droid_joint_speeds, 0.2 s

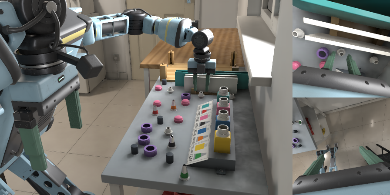R joints 134 72 -72 131 116 -110 65, 340 -314 271, 0 0 -100, 0 -100 0, 110. L joints 119 66 -100 84 92 -79 106, 530 475 46, 0 -2 -100, 100 -4 0, 36. Torso joints 369. Base. Camera 581 -666 515, -23 88 -41, 97 23 -5

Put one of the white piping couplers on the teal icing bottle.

[0.00, -0.01, 0.00, 0.00, 0.00, 0.00, 0.00, 0.00, -0.02, 0.00, 0.00, -0.01, 0.00, 0.02, 0.04, 0.67, 0.000, 0.000, 0.000, 0.00]
